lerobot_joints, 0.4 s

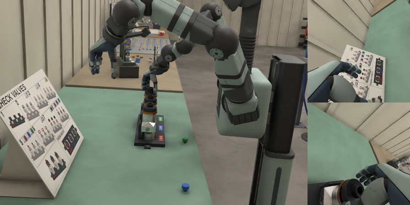R joints 161 4 50 122 66 -27 50, 418 -128 144, 0 -1 -100, 71 -71 1, 57, tips 13 4 104, 18 74 105, 3 74 105, -11 75 102. L joints 162 36 28 65 59 -61 -90, 504 349 314, -1 0 -100, -82 57 1, 66, tips 13 0 105, 20 -79 106, 5 -78 106, -8 -34 55. Torso joints 622. Base. Camera 257 1372 547, 9 -95 -29, -99 -11 5
{"right_j1.pos": 161.2, "right_j2.pos": 3.7, "right_j3.pos": 50.4, "right_j4.pos": 122.2, "right_j5.pos": 65.9, "right_j6.pos": -27.5, "right_j7.pos": 49.5, "right_grip.pos": 71, "right_thumb_x.pos": 12.7, "right_thumb_y.pos": 4.5, "right_thumb_z.pos": 104.2, "right_index_x.pos": 18.1, "right_index_y.pos": 74.2, "right_index_z.pos": 105.4, "right_middle_x.pos": 3.2, "right_middle_y.pos": 74.2, "right_middle_z.pos": 105.1, "right_ring_x.pos": -10.6, "right_ring_y.pos": 74.8, "right_ring_z.pos": 102.1, "left_j1.pos": 161.7, "left_j2.pos": 35.6, "left_j3.pos": 28.4, "left_j4.pos": 64.9, "left_j5.pos": 59.5, "left_j6.pos": -61.4, "left_j7.pos": -90.1, "left_grip.pos": 82, "left_thumb_x.pos": 12.7, "left_thumb_y.pos": 0.3, "left_thumb_z.pos": 104.7, "left_index_x.pos": 20.1, "left_index_y.pos": -78.7, "left_index_z.pos": 105.6, "left_middle_x.pos": 5.1, "left_middle_y.pos": -78.2, "left_middle_z.pos": 105.7, "left_ring_x.pos": -8.2, "left_ring_y.pos": -33.8, "left_ring_z.pos": 55.3, "t1.pos": 621.8, "forward.pos": 0.0, "left.pos": 0.0, "turn_left.pos": 0.0}

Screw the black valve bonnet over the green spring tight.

{"right_j1.pos": 156.6, "right_j2.pos": 31.4, "right_j3.pos": 58.0, "right_j4.pos": 133.6, "right_j5.pos": 60.6, "right_j6.pos": -7.6, "right_j7.pos": 4.4, "right_grip.pos": 71, "right_thumb_x.pos": 12.7, "right_thumb_y.pos": 3.9, "right_thumb_z.pos": 104.2, "right_index_x.pos": 18.1, "right_index_y.pos": 74.0, "right_index_z.pos": 105.4, "right_middle_x.pos": 3.3, "right_middle_y.pos": 74.9, "right_middle_z.pos": 105.1, "right_ring_x.pos": -10.8, "right_ring_y.pos": 75.1, "right_ring_z.pos": 102.3, "left_j1.pos": 161.7, "left_j2.pos": 35.5, "left_j3.pos": 28.3, "left_j4.pos": 64.7, "left_j5.pos": 59.4, "left_j6.pos": -61.6, "left_j7.pos": -90.3, "left_grip.pos": 82, "left_thumb_x.pos": 12.8, "left_thumb_y.pos": 0.1, "left_thumb_z.pos": 104.8, "left_index_x.pos": 20.1, "left_index_y.pos": -78.8, "left_index_z.pos": 105.6, "left_middle_x.pos": 5.1, "left_middle_y.pos": -78.3, "left_middle_z.pos": 105.7, "left_ring_x.pos": -8.2, "left_ring_y.pos": -33.6, "left_ring_z.pos": 55.2, "t1.pos": 621.2, "forward.pos": -0.1, "left.pos": -0.1, "turn_left.pos": 0.0}
